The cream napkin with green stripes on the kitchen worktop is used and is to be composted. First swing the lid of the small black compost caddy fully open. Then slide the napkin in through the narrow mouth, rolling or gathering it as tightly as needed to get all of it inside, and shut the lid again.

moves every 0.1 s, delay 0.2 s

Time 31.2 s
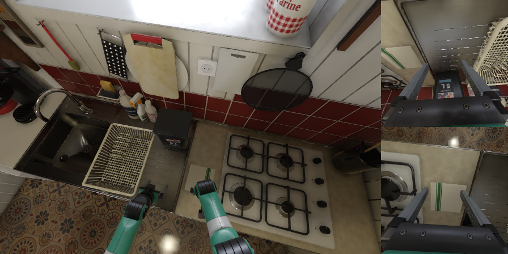C563 R517713261500600500403500523080e527609219 L463712274511588547403500523080e443629193

hold
B501499496
B502498485
B504496469
B505494453
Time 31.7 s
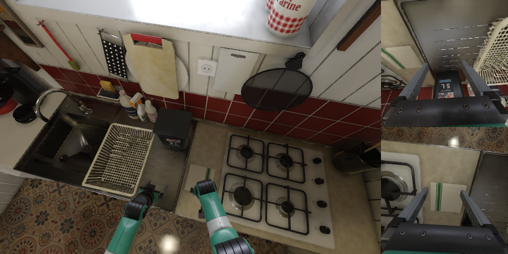C563 R517713261500600500403500524080e528609219 L463712274511588547403500524080e443629193

B507492439
B508490429
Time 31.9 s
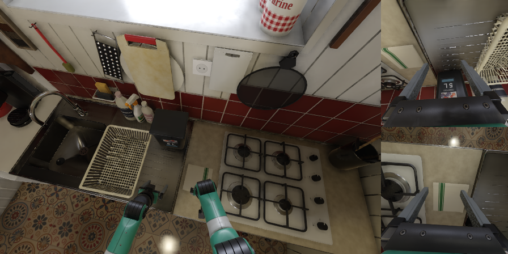C563 R514717266500600500403500524080e525613224 L460716279512588546403500524080e440632199

B509490423
B509489422
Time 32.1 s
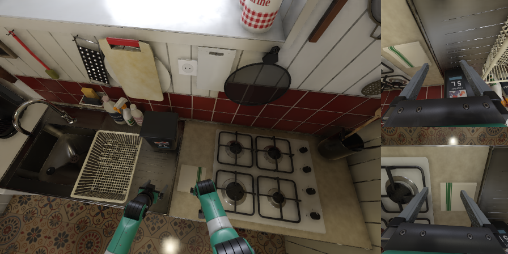C563 R514714270500600500403500526080e524609228 L460713284512588546403500526080e439629204

B509490424
B509490429
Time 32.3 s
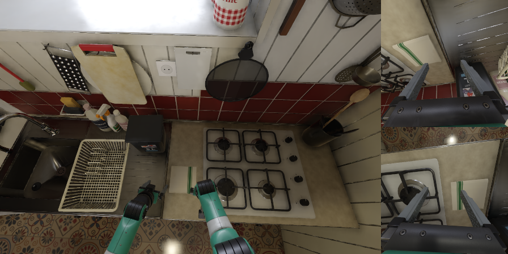C563 R515716265500600500403500526080e524612223 L461715280512588546403500526080e439632199

B508492437
B506494449
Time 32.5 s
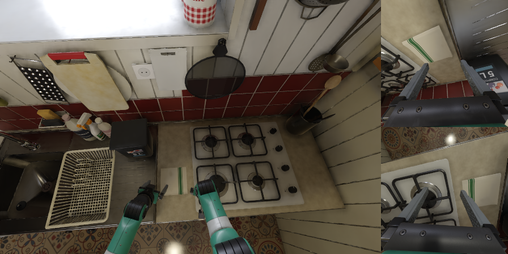C564 R512716264500600500404500526080e522611222 L459715279512588546403500526080e437631199

B503498464
B501500481
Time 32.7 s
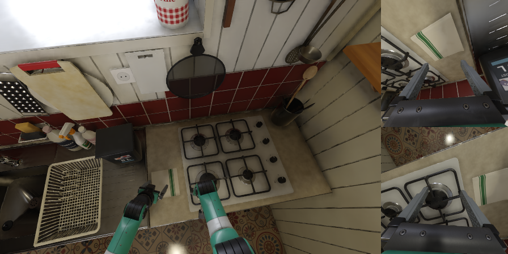C563 R517716264500600500403500525080e527612222 L463716278512588546403500524080e443632197

hold
hold
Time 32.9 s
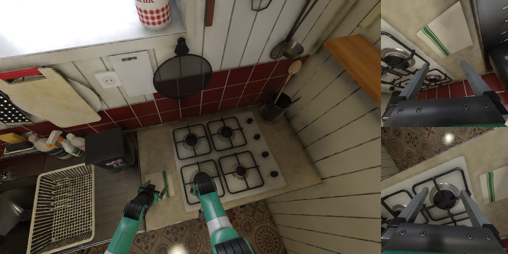C563 R518715265500600500403500524080e529611223 L464714278511588547403500524080e444631198

L499500500500500500460 B500500500
L495499500501499499460
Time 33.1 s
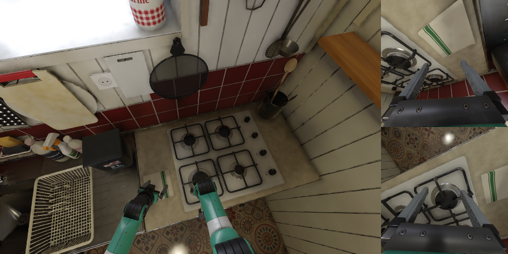C563 R513715264500600500403500524080e524611222 L459714277511588547403500524080e440631197

L489498501502497498460
L477493504505493496460
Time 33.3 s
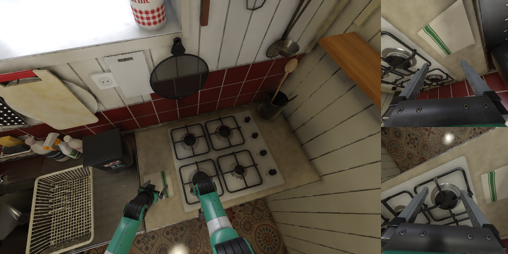C563 R513715264500600500403500524080e524611222 L459714277511588547403500524080e440631197

L465488508508490495460
L454482511511487495473
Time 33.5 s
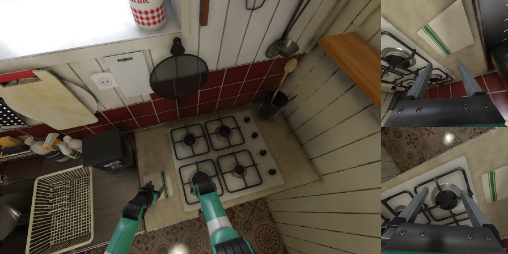C563 R514715264500600500403500524080e524611222 L458714277512587547403501523053e439631196

L448477514513485496500
L444473515515484498500
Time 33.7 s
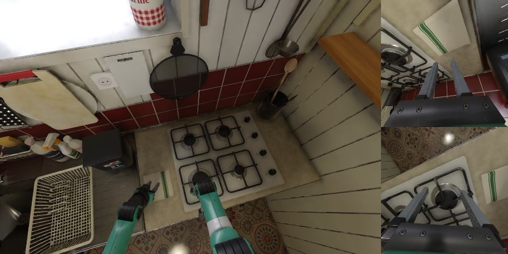C563 R514715264500600500403500524080e524611222 L453713279512585551402503518024e439631194

L441470515516483500500
L439469512516483501500
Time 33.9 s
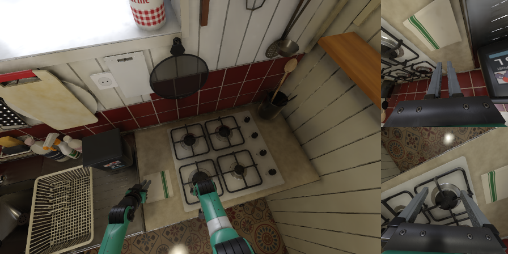C563 R513715264500600500403500524080e524611222 L445709281510581558401505510011e440631191

L438468509515483503500
L437467505515483504500
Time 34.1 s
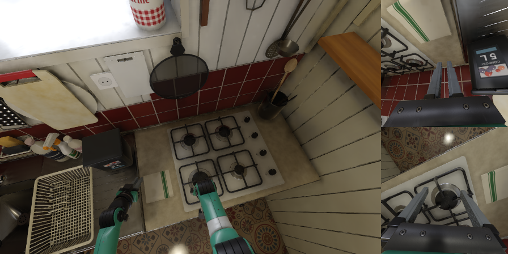C563 R513715264500600500403500524080e524611222 L436704283505576565400506502011e441631189

L438467501514483506500
L442470498513484506500
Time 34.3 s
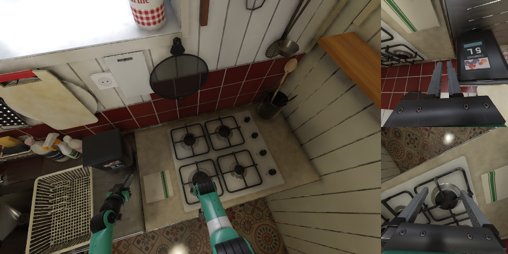C563 R513715264500600500403500524080e524611222 L425699285498569572400505492011e442630187

L450473495510486506500
L462480495508490505500
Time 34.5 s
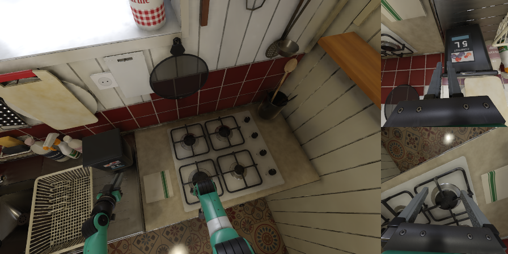C563 R513715264500600500403500524080e524611222 L415693286489563577401504483011e444630187

L474486496505493504500
L486493498
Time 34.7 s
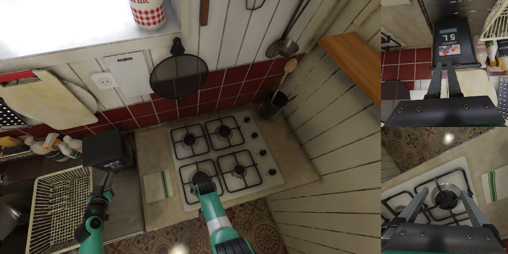C563 R514715264500600500403500524080e524611222 L406688285481557580403502475011e445630186

hold
L498499500
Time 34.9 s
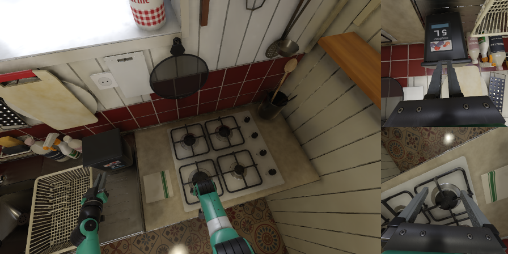C563 R513715264500600500403500524080e524611222 L401686284476554581404501471011e446630186

hold
hold
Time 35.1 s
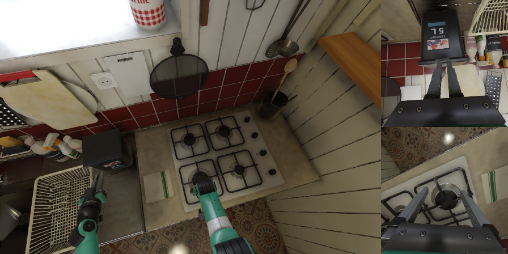C563 R513715264500600500403500524080e524611222 L399685284474553581405500470011e446630186

R500502500e500503500 L500502500
R500509500e500509500 L500509500e500509500
R500518500e500517501 L500518500e500518500
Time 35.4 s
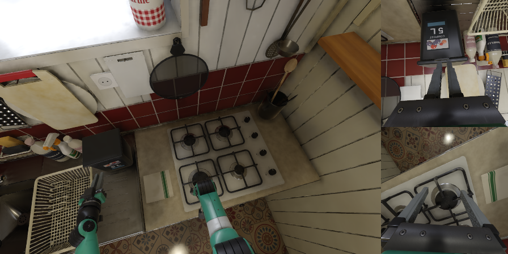C563 R513715264500600500403500524080e524611222 L399685284474553581405500469011e446630186

R500527500e499521504 L500526500e500525500
R500530501e499524504 L500529500e500528500
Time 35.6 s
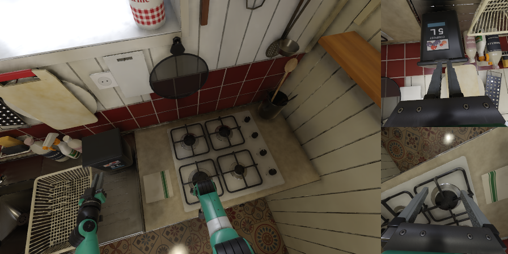C563 R514716264500600500403500524080e524611222 L399686284474553581405500469011e446630186

R500528501e501530499 L500528500e500529499
R500521501e501526496 L500521500e500522499
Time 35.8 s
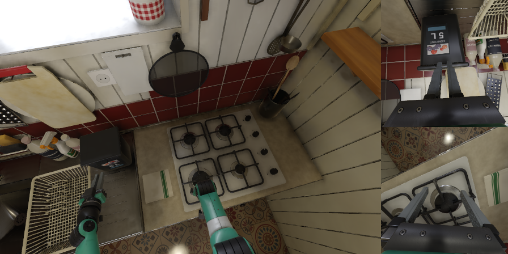C564 R516719262500600500403500524080e526612220 L401688282474553581405500469011e448632184

hold
hold
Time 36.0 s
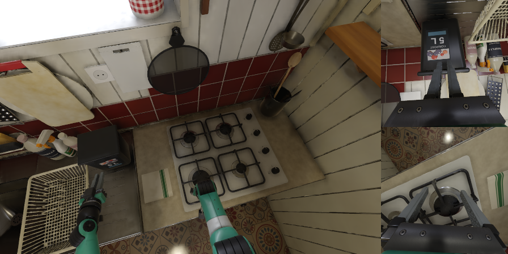C563 R511716266500600500403500524080e521610225 L396686286474553581405500469011e443630188

hold
hold
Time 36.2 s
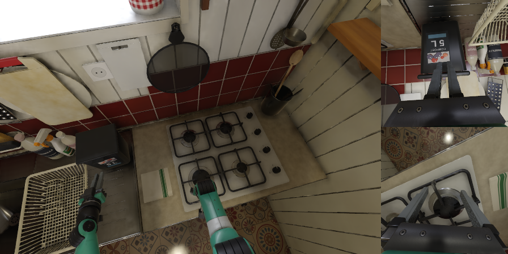C563 R510717264500600500403500524080e521612222 L396686284474553581405500469011e443631186

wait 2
L499500506
L498500513
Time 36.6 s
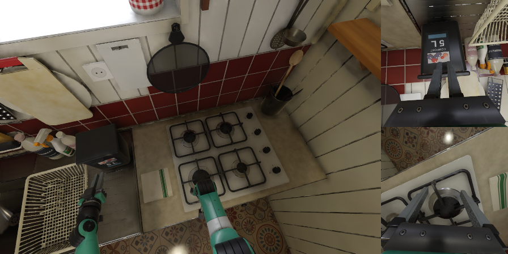C563 R510717264500600500403500524080e521612222 L396686284474553581405500469011e443631186

L496500523
L496500529
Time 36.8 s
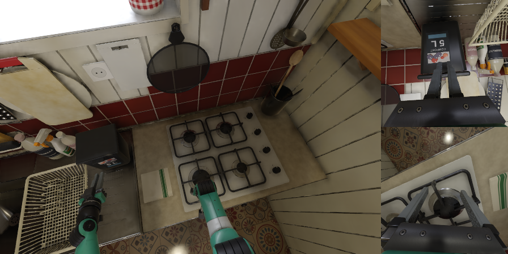C563 R510717264500600500403500524080e521612222 L396686285474553581405500469011e443631186

L496500531500501500500
L497499528
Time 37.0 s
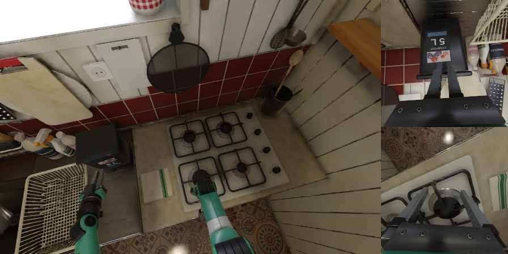C563 R510717264500600500403500524080e521612222 L395686289474553581405500469011e441632188

L497494519
L498487511
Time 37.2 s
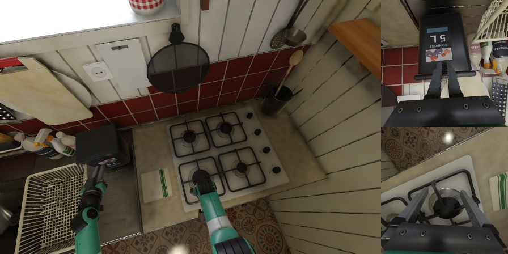C563 R510717264500600500403500524080e521612222 L395686294474553581405500470011e438632192

L499479504502500500500
L499472503504500501500
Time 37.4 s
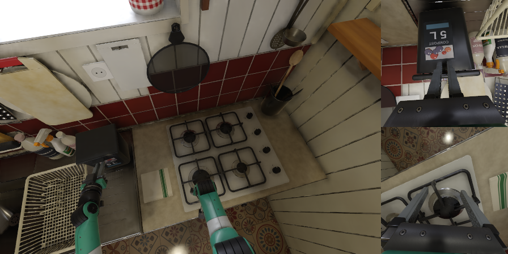C563 R510717264500600500403500524080e521612222 L394685297474553581405500470011e437632196

L499465504506500501500
L498461507506500502500
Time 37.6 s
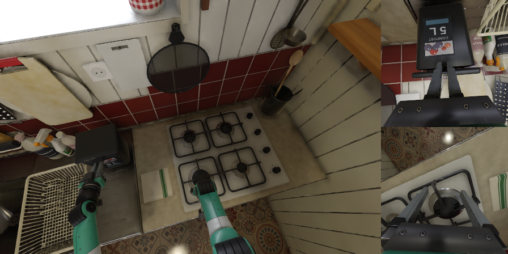C563 R510717264500600500403500524080e521612222 L394682298474552581405500470011e436632196

L497458511506500502500
L496459514506500502500
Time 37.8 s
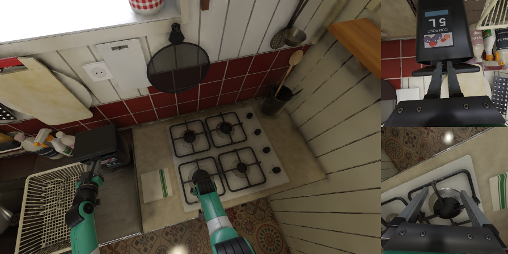C563 R510717264500600500403500524080e521612222 L394676298474549583405500470011e437632194

L495460517507500502500
L494462519507500502500
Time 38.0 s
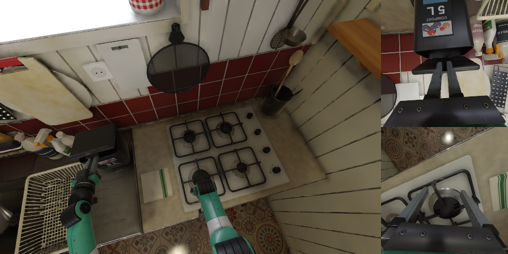C563 R510717264500600500403500524080e521612222 L393669300473546585405500470011e437632194

L493464522506500502500
L492465525505500502500
